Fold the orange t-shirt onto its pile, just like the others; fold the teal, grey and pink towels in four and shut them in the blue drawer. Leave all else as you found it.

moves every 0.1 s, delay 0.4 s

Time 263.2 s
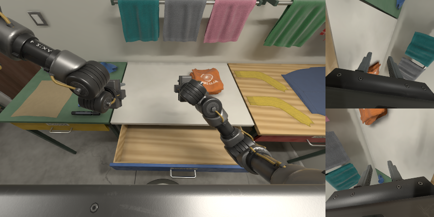C554 R523620372491562578500578438044e580629291 L454612358511562578501422562044e404526324 E500554

hold
hold
hold
B503500501
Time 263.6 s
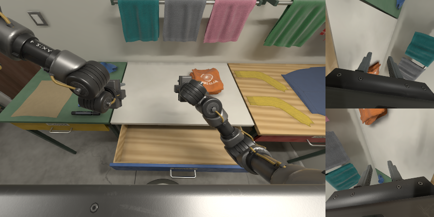C554 R523620372491562578499578438044e580629291 L454612358511562578501422562044e404526324 E500554

B513500506
B527500513
B542501521
R498504507 B553501526
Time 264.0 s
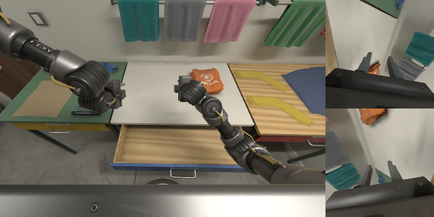C554 R522620372491562578499578438044e580629291 L454612358511562578501422562044e404526324 E500554

B561502529
B563502528
B559502528
R500499497 B551501523
